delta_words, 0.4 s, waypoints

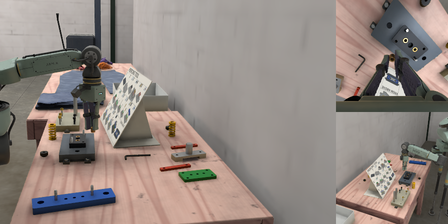R -256 392 1292, 0 100 0, -79 0 62, 14. Base. Camera 497, 1 25 97, 100 -4 0

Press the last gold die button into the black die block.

R left 57 down 9 away 15 tipaway 0 close 4 B500500500
